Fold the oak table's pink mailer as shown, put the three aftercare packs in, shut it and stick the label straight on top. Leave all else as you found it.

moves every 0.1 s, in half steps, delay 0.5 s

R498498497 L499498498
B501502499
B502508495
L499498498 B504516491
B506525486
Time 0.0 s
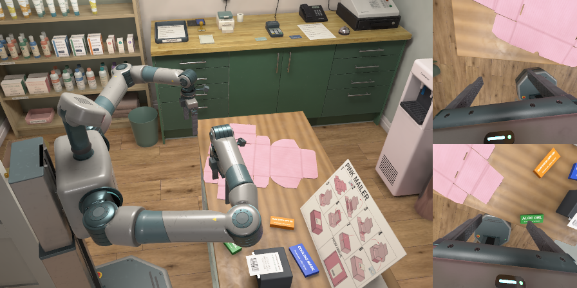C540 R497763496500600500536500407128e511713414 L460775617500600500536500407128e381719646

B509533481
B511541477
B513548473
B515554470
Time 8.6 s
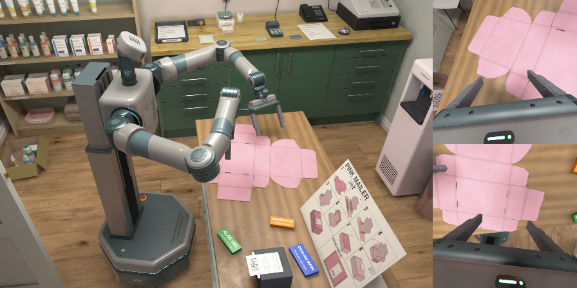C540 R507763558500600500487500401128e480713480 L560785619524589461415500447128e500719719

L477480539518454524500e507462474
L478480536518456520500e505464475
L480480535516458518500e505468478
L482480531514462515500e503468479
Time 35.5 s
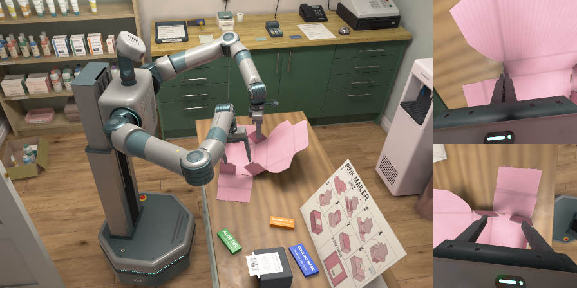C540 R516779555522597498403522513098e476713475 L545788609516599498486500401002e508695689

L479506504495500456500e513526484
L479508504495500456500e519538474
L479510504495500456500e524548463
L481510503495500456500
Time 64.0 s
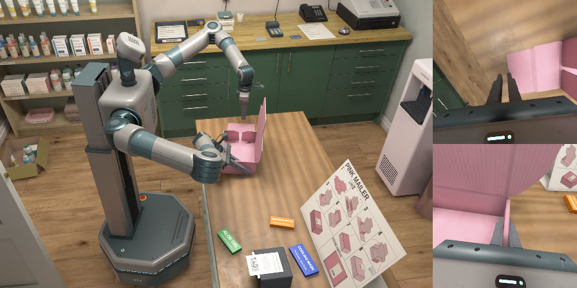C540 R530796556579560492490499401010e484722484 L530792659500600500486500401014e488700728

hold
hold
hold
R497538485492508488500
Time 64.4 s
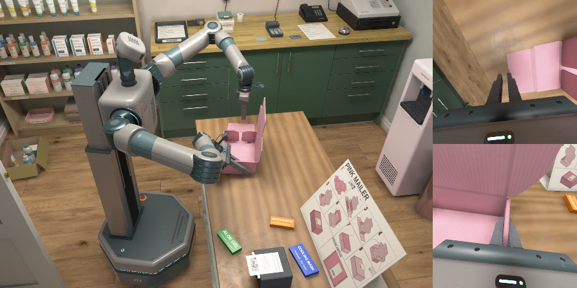C540 R530796556580560492491500400010e484722484 L530792659500600500486500401014e488700728

R501526490497504495500
R501514494499502503500
R504504499502500506500
R504500499502500506500
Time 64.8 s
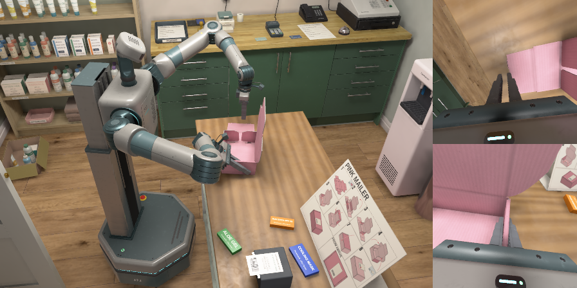C540 R530796556579561492490500400010e483722484 L530792659500600500486500401014e488700728

hold
hold
hold
hold
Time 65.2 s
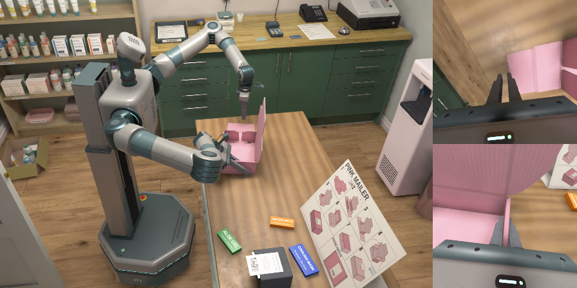C540 R530797556577563492490500400010e483721483 L530793659500600500486500401014e488700728

hold
hold
R499502498
R498502497
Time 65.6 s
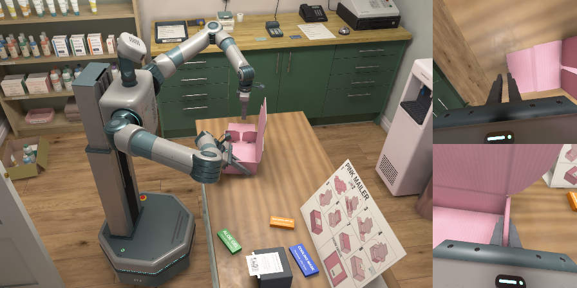C540 R530797556576565493491500400010e483720483 L530792659500600500486500401014e488700729

hold
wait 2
R498506497498502501490 L488524503500496500486
R498510497 L478548507500492500500
L477554508500490500500
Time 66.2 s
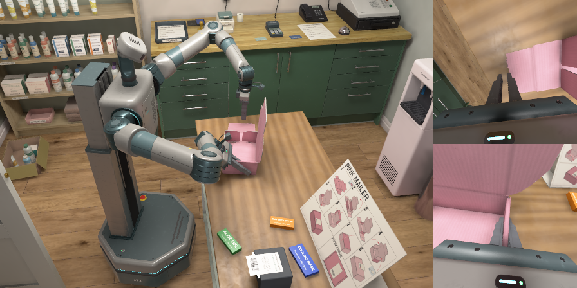C540 R530797556576565493491500400010e483720483 L530792659500600500486500401014e488700729

L485540503500494500500
L491520487
L494510473
L494502473
L497502481497500499500
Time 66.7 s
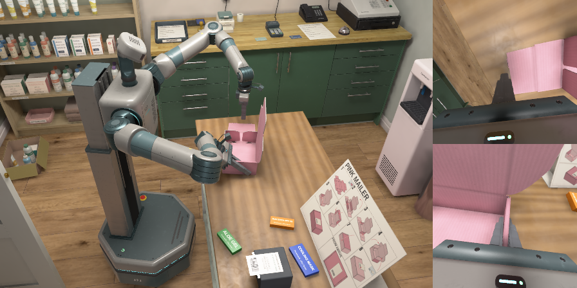C540 R530797556576565493490500400009e483720483 L528797659500600500488500401000e488703730

L498496489488500500500
L499490491475500502500
L498478489463500505500e455526558
L497464485454500506500e444530568
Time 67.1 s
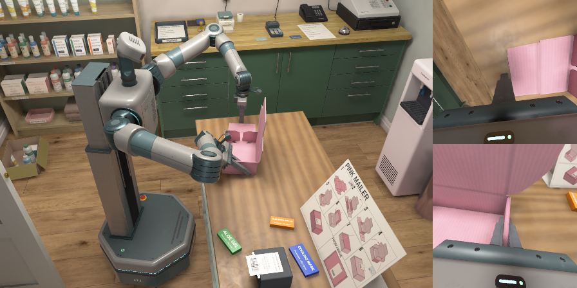C540 R530797556576565492490500400009e483720483 L527800658500600500490500401000e490703728

L497454478450500504500e443530563
L496448469448500505500
L496452457447500503500
L494458447450500504500
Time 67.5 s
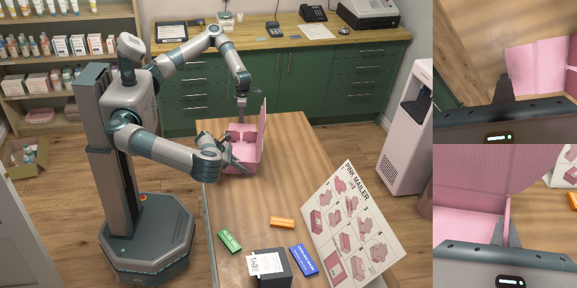C540 R530797556576565492490500400009e483720483 L526800657499600494490494401000e486706733

L493474438456500502500
L493490435464500504500
L495504448478500503500
hold
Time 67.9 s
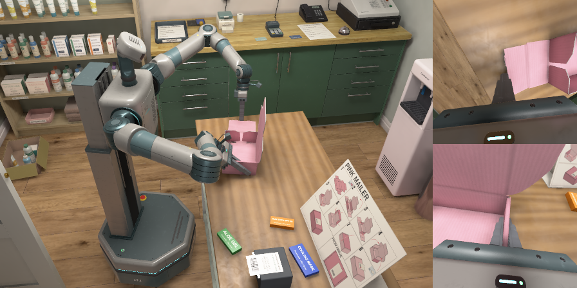C540 R530797556576565492490500400009e483720483 L526793655496595468491468406000e477711743

L496498491494500499500
hold
L498498497
hold
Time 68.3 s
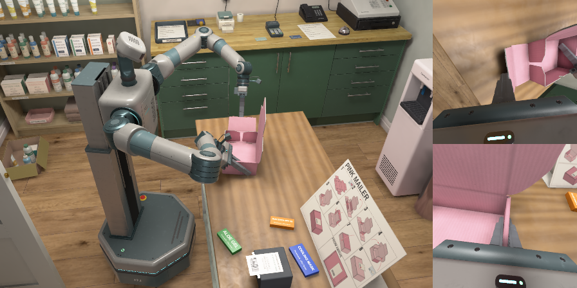C540 R530797556576565492490500400009e483720483 L526789645494584447492446416000e476716745

hold
L497480481484500501540
L495464460471500502540
L492462433464500504540e504522499
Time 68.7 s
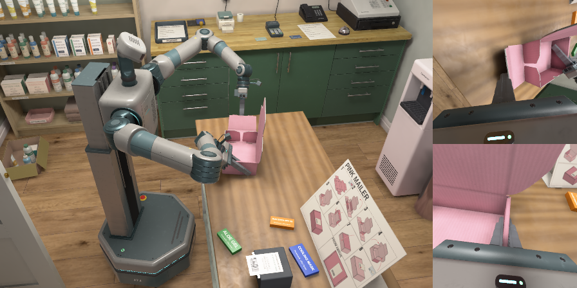C540 R530797556576565492490500400009e483720483 L525789644495583444492444417000e475717746

L490474411469500504516e526514481
L488486398479500501500
L488494393
L488490398503494493500
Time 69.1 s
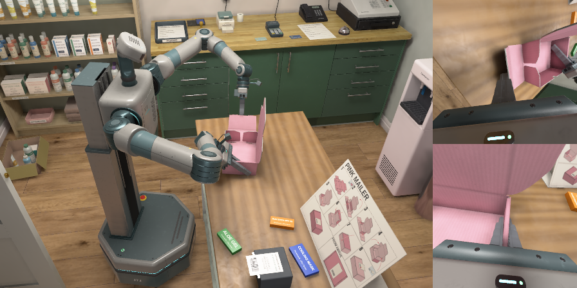C540 R530797556576565492490500401009e483720483 L525788643494581441492441420027e474718747

L491484406512486485500
L492480419521482477500e547402433
L496484436526480471500
L500490452530480469500
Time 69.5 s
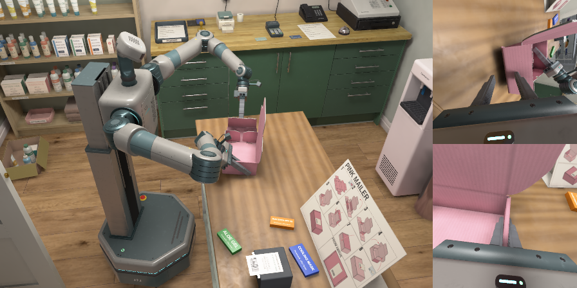C540 R530797556576565492490500401009e483720483 L524784630493570429493429430056e479719743

L504496466534482468500
L509500477534482468500
L513504484536484467500
L518510491535484465500
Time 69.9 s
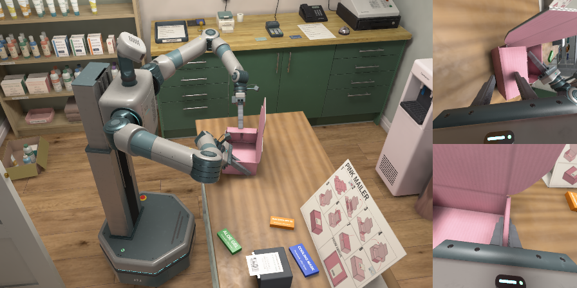C540 R530797556576565492490500401009e483720483 L523782616505575434493434425056e486707733

L520514494535486465500
L522518497534486464500
L523522499534488464500
L525524502533490462500
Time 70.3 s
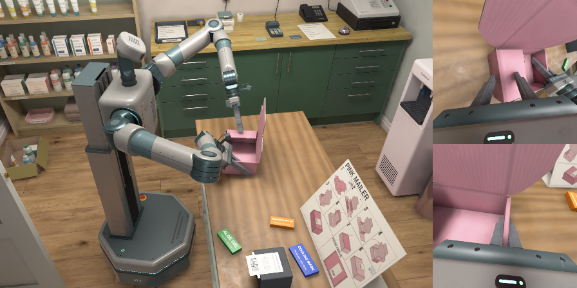C540 R530797556576565492490500401009e483720483 L523781610525583450490451414056e492692720

L528528506531492460500e545506387
L528536510531494460500e545522387
L530544516531494463500e546548403
L534554519525496472500e542576439
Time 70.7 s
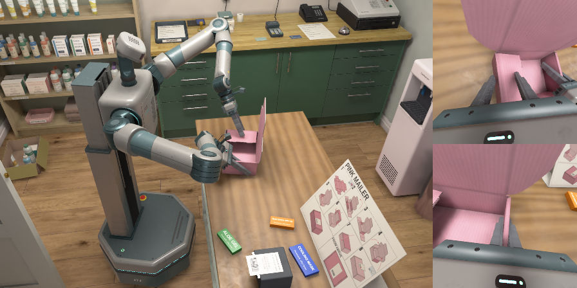C540 R530797556576565492489500401009e483720483 L526783609544584469490470405056e500689704

L534558519517498482500e532580472
L526544514
L514526510
hold
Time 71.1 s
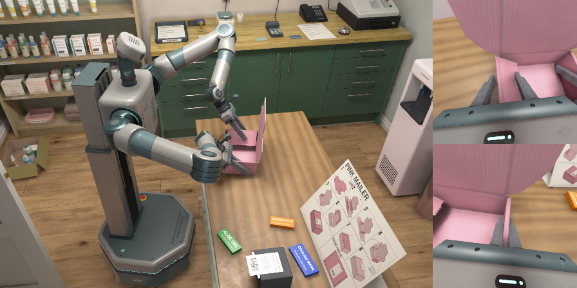C540 R530797556576565492489500401009e483720483 L531789610564575487489492401056e507691688

L502504503502498499500
hold
hold
hold
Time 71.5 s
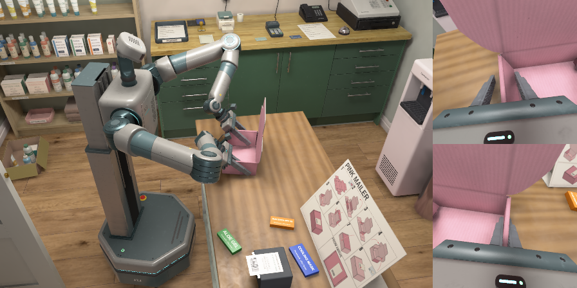C540 R530797556575565492489500401009e483720483 L535796613570571492489499401056e511701684

hold
hold
L498498501500500500460
L498498501500500500460
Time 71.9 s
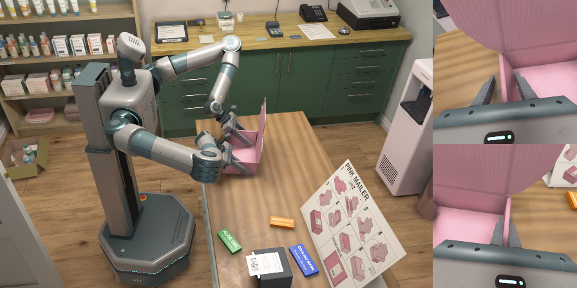C540 R530797556576565492489500401009e483720483 L536797613570571493490500401056e511701684

L499500506502500499460
L502502513503498501490
L500504512504498499490
L499502510507498500490
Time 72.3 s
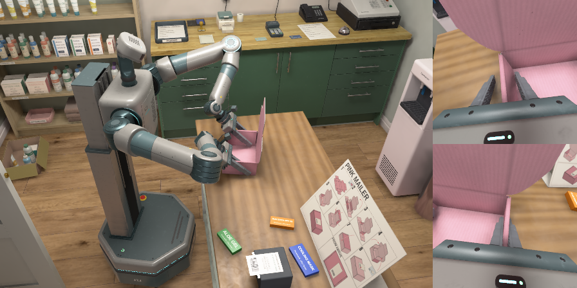C540 R530797556576565492490500401009e483720483 L536797612570571492490500401049e511701684

L499502510506498498490
L501500509507498500490
hold
hold
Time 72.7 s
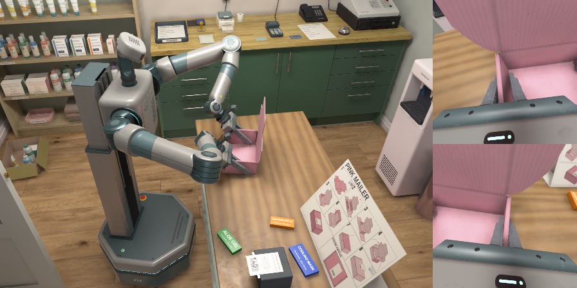C540 R530797557576565493490501400009e483720484 L536796612570571490489497401026e511702685

L500502507
hold
L500502507506498498490
hold
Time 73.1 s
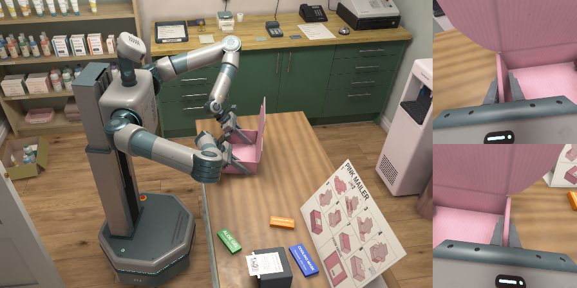C540 R530797557576565493490501400009e483720484 L536796612570571490489497401023e511702686

hold
hold
hold
L501502504507500500500
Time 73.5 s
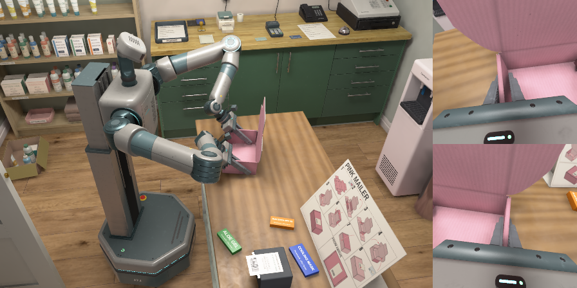C540 R530797557576565493490501400009e483720484 L536796612570571491490497401022e511702685

hold
L499500506503500501500
L499500506494500502490
L499500506487500502500
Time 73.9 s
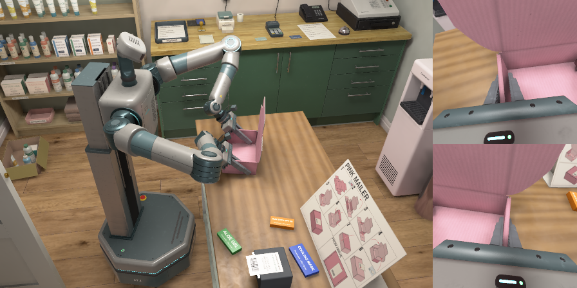C540 R530797557576565493490501400009e483720484 L536796612570570491490497401020e511702685

L501500504489500502491
L499500503500500500492
L499500498512500500493e505486471
L499498498516500499493
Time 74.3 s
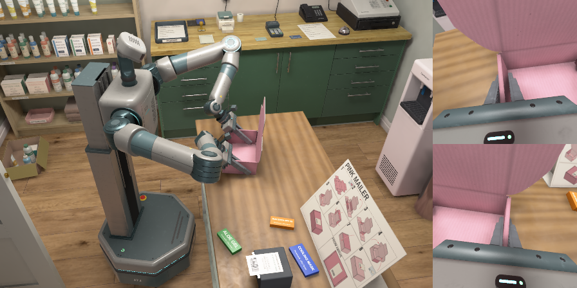C540 R530797557576565493490501401009e483720484 L536796613570570490490496401018e511703686

L499498498513500498494
hold
L499500498504500499495
L499500498503500501495
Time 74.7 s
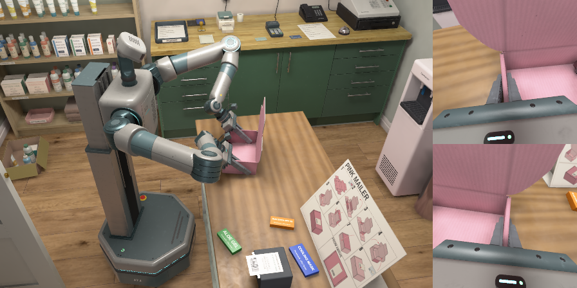C540 R530797556576565492490500401009e483720484 L536797613570570488490493401013e511704688

L499500498503500501495
hold
hold
hold
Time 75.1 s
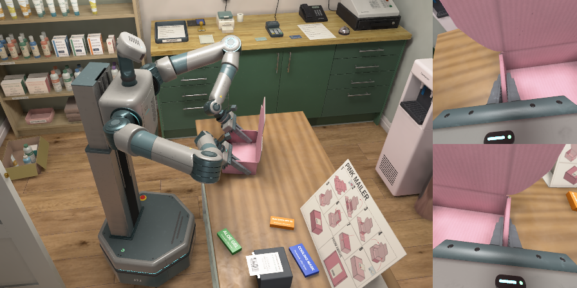C540 R530797556576565493490500401009e483720483 L536796613571570492490499400011e511702685

hold
R501510494498500494509 L501498497501500490509e507528496
R501512494497500485500 L503498498500500478500e514556496
R504520495497500481500 L505504497499500472500
R504528495497500478500 L505514497497500473500
R504528495497500478500 L505522497497498478500
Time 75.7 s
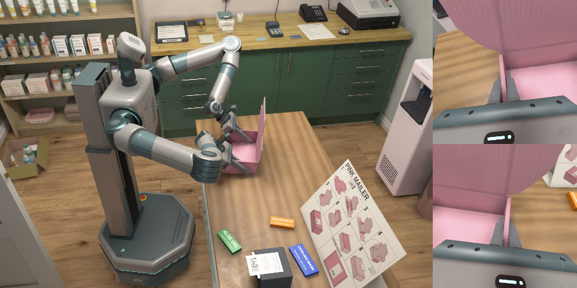C540 R530797556576565493490500401009e483720483 L536796613571570492490499401010e511702684

R504530495496500479509 L505530497497498478500
R504530495496500479500 L505532497497500478500
R501528494495500482500
R500518493497500495500
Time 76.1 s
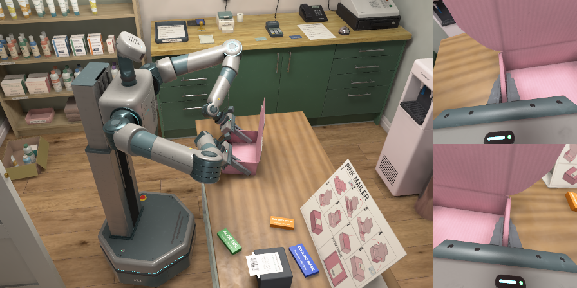C540 R530797556577564492490500401010e483721483 L536796613576564492489500401011e513708684

R498506494497500507500 L503530498501500483500
R498502497499500506500 L502518499502500492500
L500506500502500503500
L500502500503500505500
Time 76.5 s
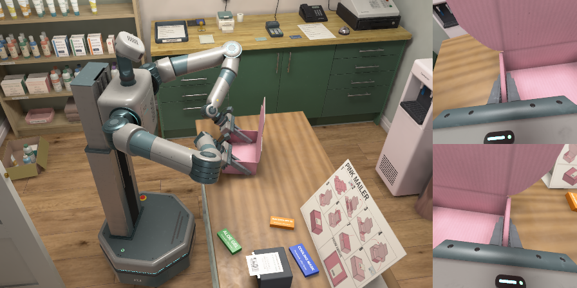C540 R531797556577563493490501401010e483721484 L536796613577563492490499401011e513710685

hold
hold
hold
hold
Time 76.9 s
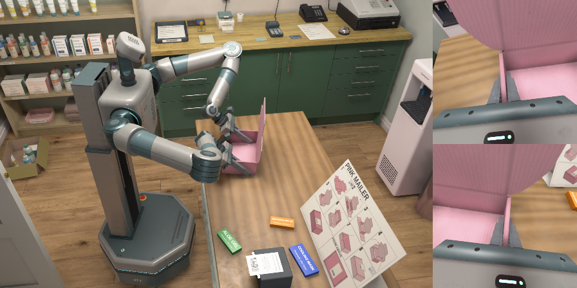C540 R530797556575565492489500401010e483720483 L536797613576564492490499401011e513710685

L500500500
L498500501502498503500e499490496
L498500501502498511500e496482505
L496500501502500513500
L496500501502500511500
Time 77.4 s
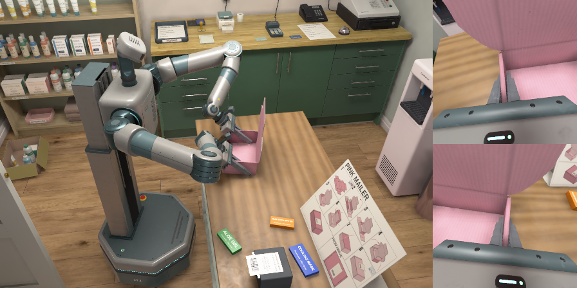C540 R530797556575566492489500401010e483720483 L536797613575566492490500401010e512709686

hold
hold
hold
hold
